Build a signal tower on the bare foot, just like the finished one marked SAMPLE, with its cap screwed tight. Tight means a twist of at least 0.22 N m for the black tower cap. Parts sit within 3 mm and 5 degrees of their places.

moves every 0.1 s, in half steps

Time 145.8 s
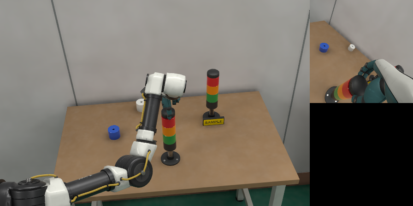C538 R500733542500600500493500600049t515514624i524578626m506579626r490540566l479539560e470727460

R497496497500606500500t501507500i499497500m500496499r500500498l500500498
R496498499500612500500t501512498i499494499m499493498r500500497l501500497
R498498499500618500500t500511499
R498496499500618500500t500511499i499492499m500493499r500500497l501501497
R499496497498618499500r500500497
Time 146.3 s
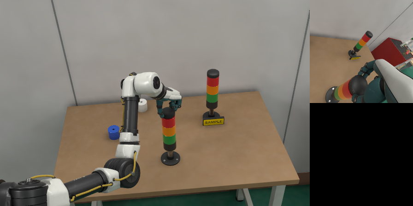C538 R500734542499600501578500562047t515515624i524577625m506577625r490540563l479539557e457736469

R497496497498616499500l500500498
R497496497498614499500t501513498r500500497l500500498
R497496497498602499500t500508499i499496499m500497499r500500499l500500499
R497496497498588499500t500501500i500499500m500499500r500500501l500500501
R497496497498574499500t500498500i500502500m500502500
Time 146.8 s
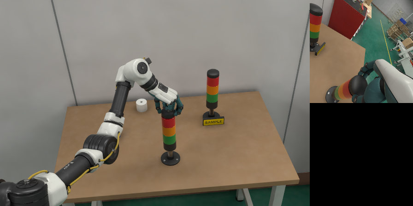C538 R500734542499600501597501477048t515514624i524577625m506578625r491540560l479540554e441723486

R495496496498552499500t500496500i500504500m500504500
R495496496498504499500t501492500i500509500m500508500r500500501
R497498497500460500500i500508500m500508500r500500502l500500502
R500498496500434500500t500496500m500505500r500500503
R500496496500418500500r499500503
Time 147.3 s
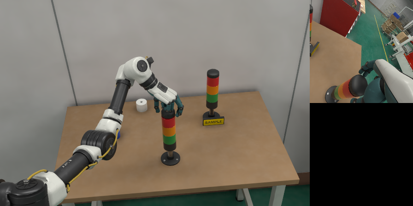C538 R500734542500600500598500479065t515506625i524586625m506586625r491540563l479539557e441724486

R499494497502404501500t500501500l500500502
R497496497502392501500r500500502
R497496497503386499500
R497496497501382498500l501500501
R499494497500382500500
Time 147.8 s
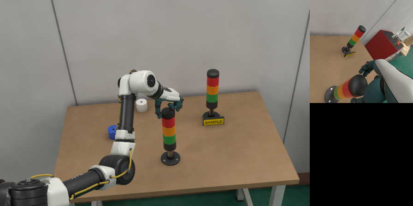C538 R500734542501600499577500564064t515507625i524587625m506586625r490540566l478539559e457736469

R496494499501382503500t500504500i500495500m500495500
R496494499501386503500
R497494497501390503500t500504500i500495500m500495500
R499494497501404503500t500504500i500495500m500495500
R498494499503420503500t500504500i500495500m500495500
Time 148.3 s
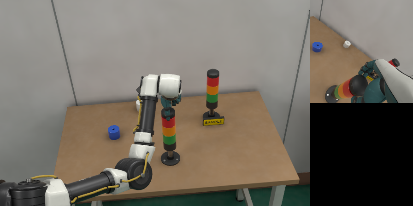C538 R500734542501600499492501600054t515512625i524581625m506581626r490540566l479539559e469727460

R498494499503470503500t500504500i500495500m500495500
R497496497502524501500t500504500i500495500m500500499
R498496495500572500500t500499500i500495500m500501500
R498496495500596500500t501503500i499498500m500497500
R499496497500608500500t502506499i499496499m500493499r500500498l500500498
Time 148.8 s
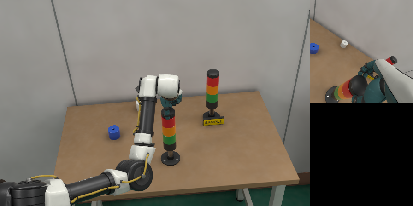C538 R500734542500600500516500599050t515513625i525578626m506579626r490540566l479539559e469730459

R499496497500614500500t501512499i498494499m500492499r500500497
R499496497500618500500i499493499m500493498l500500497
R497496497500622500500r500500497
R497496497498620499500r500500497l501500498
R497496497498616499500t499510499l501501498
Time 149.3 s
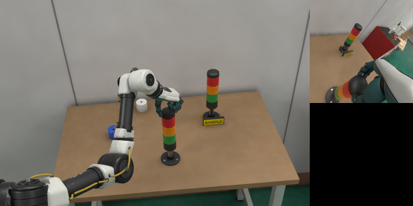C538 R500734542499600501592500540047t516515625i525577625m506577625r491540562l479539556e451735475

R497496497496610499500m500495499r500500498l500500498
R497496497498598499500t500505500i499497500m500498500r500500499l500500499
R497496497498582499500t501500500i500501500m500501500r500500501l500499501
R498496495498570499500t501497500i500503500m500502500
R496496494498552499500t501496500i500505500m500504500
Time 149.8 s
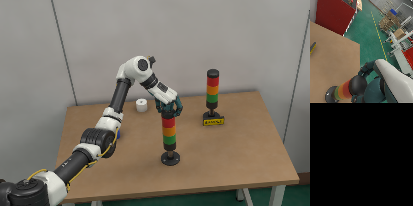C538 R500734542500600500592500462050t515513625i525578626m507579625r491540561l479539555e439718488

Rt501492500i500509500m500508500r500500502l500500502
R497496497501508498500t500494500i500507500
R499496497t499497500i499504500r499500503l500500503
hold
hold
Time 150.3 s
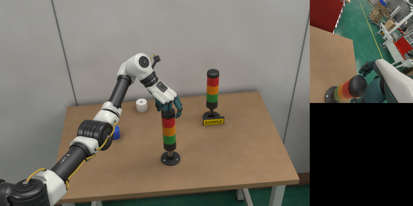C538 R500734542500600500587499451064t515507625i524586626m507586625r490540565l479539558e438713489

R497496497500474500500r500501501l500500501
R497496497500450500500
R500498496500434500500r500500501
R499496497500420500500
R499496497500408500500
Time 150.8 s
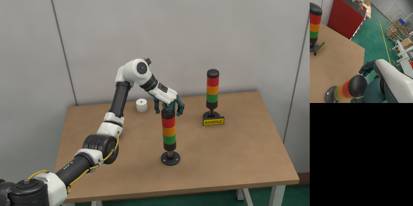C538 R500734542500600500600500491064t515507625i524586626m507586625r490540566l478539559e442727484

R497496497500396500500
R497496497502390501500
R497496497502382501500
R497494497499382502500
R497494497499380502500t500503500i500496500m500495500
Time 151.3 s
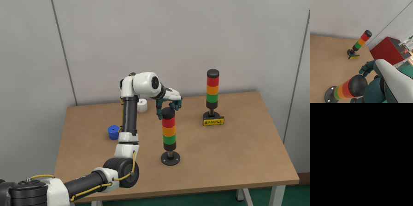C538 R500734542501600499566500575064t515507625i524586626m507586625r490540566l478539559e460736466

R496494499501384503500
R499494497503388503500t500503500i500496500m500495500
R499494497503402503500t500503500i500495500m500495500
R499494497501414503500t500503500i500495500m500495500
R498496499502460501500t500503500i500495500m500495500
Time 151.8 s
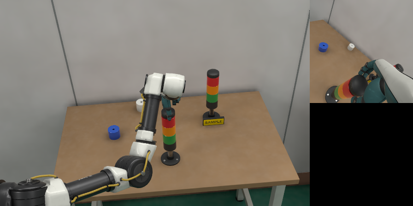C538 R500734542500600499482501598053t515511625i524580626m506579626r490540566l478539559e469726461

R496496499502514501500t500504500i500498500m500500499
R498496495500566500500t500504500i500501500m500501500
R498496495500592500500t501501500i500498500m500498500
R499496497500608500500t501505499i500495499m500494499r500501498l501500499
R498498499500614500500t501508499i499492499m500492499r500500497l501500497
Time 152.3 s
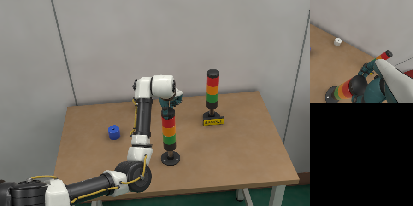C538 R500734542500600500531500595049t515514625i524578626m507579626r490540566l479539559e467732460

R498498499500616500500t500509499m499492498
R497496497500620500500t500511499i499492500m499492499r500500497
R498496495498620499500r500500497l501500497
R498496495498616499500i500493499
R497498497498612499500r500500497
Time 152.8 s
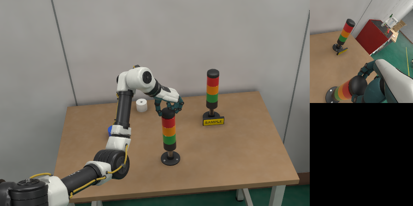C538 R500734542499600501597500525047t516515625i524576626m506577626r490540561l479539555e448733477

R495496496498602499500t500506499i499497499m500496499r500500499
R495496496496586499500t500501500i499500500m500500499r500500501l500500501
R495496496498572499500t500498500i500502500m500502500
R495496496498548499500t500496500i500504500m500504500
R495496496500502500500t500491500i500512500m500509500r500500502l500500502
